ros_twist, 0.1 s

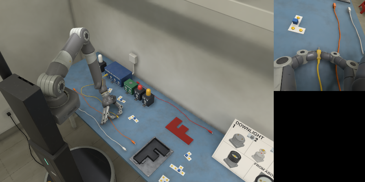R 370 -171 9, -26 -71 -65, -96 23 14, 6, tips 0 -17 157, 30 125 156, 0 12 159, -30 121 160. Base. Camera -423 -861 1324, 59 38 -71, 54 -84 -1

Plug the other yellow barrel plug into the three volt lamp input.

twist: {linear: {x: 0.007, y: 0.002, z: 0.062}, angular: {x: 0.00, y: 0.00, z: 0.00}}
gripper: {position: 0.000}
thumb: {thumb_x: 0.000, thumb_y: 0.000, thumb_z: 0.000}
index: {index_x: 0.000, index_y: 0.000, index_z: 0.000}
middle: {middle_x: 0.000, middle_y: 0.000, middle_z: 0.000}
ring: {ring_x: 0.000, ring_y: 0.000, ring_z: 0.000}
cmd_vel: {linear: {x: 0.000, y: 0.000}, angular: {z: 0.00}}
